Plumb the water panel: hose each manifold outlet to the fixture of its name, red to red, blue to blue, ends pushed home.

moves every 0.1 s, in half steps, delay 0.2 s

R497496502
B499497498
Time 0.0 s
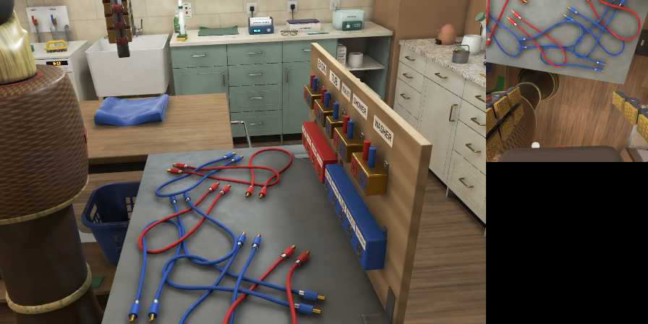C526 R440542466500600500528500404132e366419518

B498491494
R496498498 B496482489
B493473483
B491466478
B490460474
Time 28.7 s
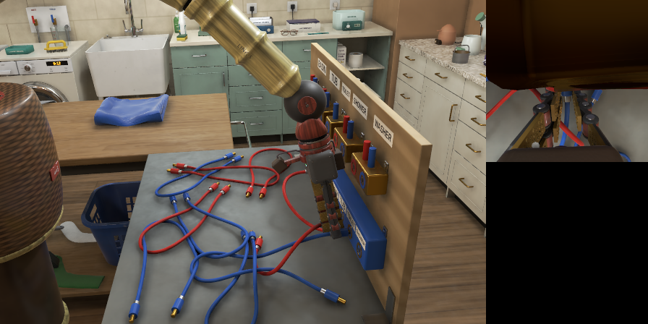C526 R543636449523596485504484401016e447504471

R532494495541500494500
R532492495538502493500
R530490499525504493500
R528490501508504491500
R528490506486506488500
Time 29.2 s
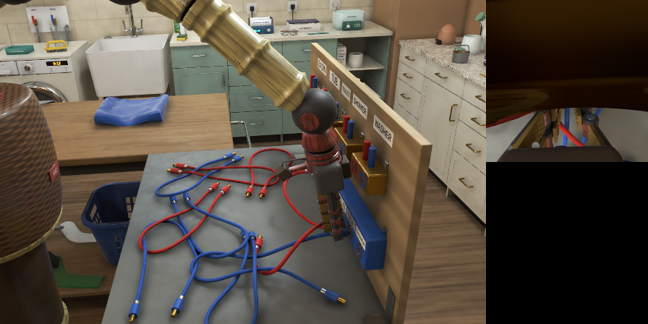C526 R544636448521597514506513401016e446510460

R527490509467504487500
R526490510460502488500
R526490510466500489500
R521490507480500490500
R514490505491500492500
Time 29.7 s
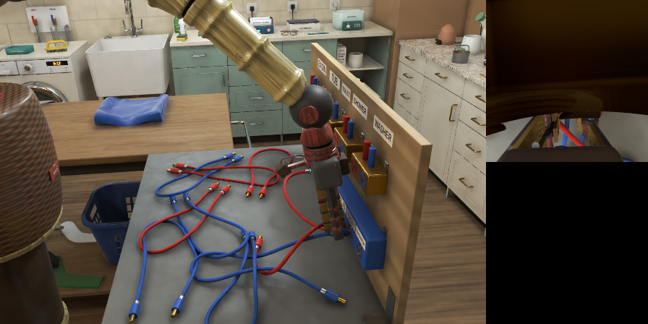C526 R544636449522597493504492400016e447505469

R506490501498498494500
R498490501499500496500
R498490501499500498500
hold
hold
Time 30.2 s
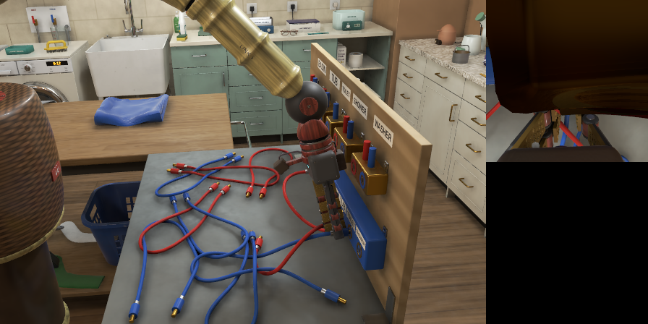C526 R544636449524596486504485401016e447502471

R504490502505500496500
R510490503512500496500
R517490499519500495500
R524490499525500493500
R526490497532500495500
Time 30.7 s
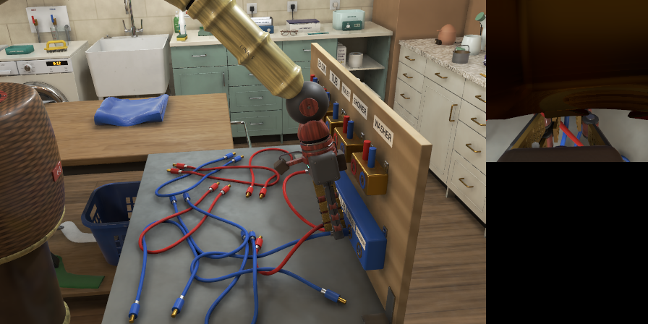C526 R544636449523597492505491401016e446503468

R529488498533502497500
R530488499521502494500
R528490501501504492500
R528490506480504490500
R526490507466504489500
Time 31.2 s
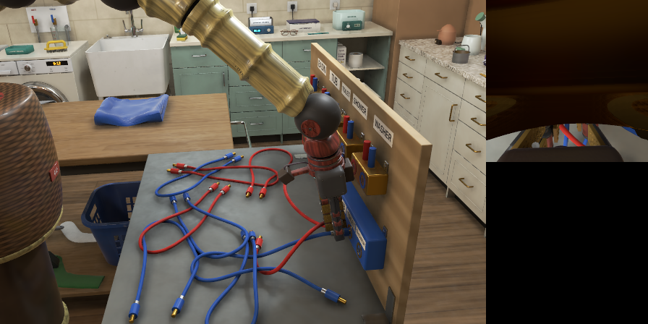C526 R544636448521597516506515401016e446510460

R527490509462502487500
R525490509467500487500
R518490506481498489500
R511490504492498493500
R504490502499498496500
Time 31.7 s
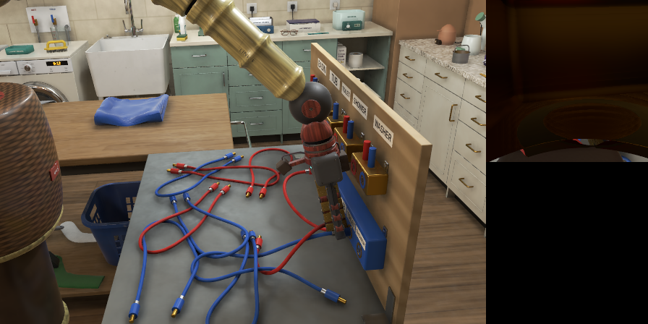C526 R545636449523596486504485401016e447505471

R498490501499500498500
hold
R497490502
hold
hold
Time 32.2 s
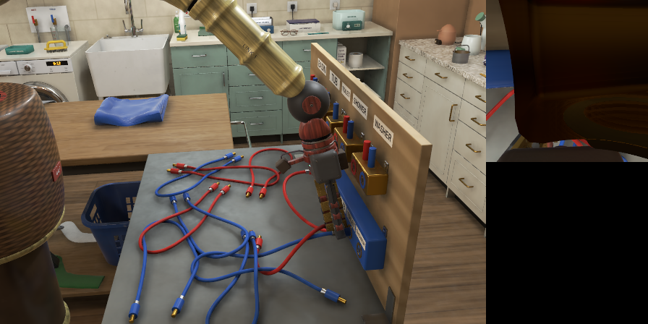C526 R545636449523596485504483401016e447502472

R504490502509500495500
R511490501519500495500
R517490499526500495500
R522490498532500495500
R523490497535502496500
